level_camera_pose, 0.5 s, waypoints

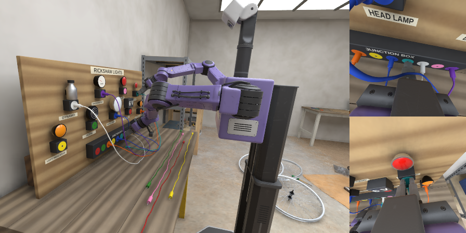R -239 113 1204, -75 64 16, 21 0 98, 12. L -275 349 962, -75 64 15, 20 0 98, 0. Base. Camera 435, 1 22 97, 100 -6 0
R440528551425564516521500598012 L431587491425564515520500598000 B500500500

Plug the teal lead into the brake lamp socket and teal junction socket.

R439527551425565516521500598000 L429587491424564515520500598000 B500500499
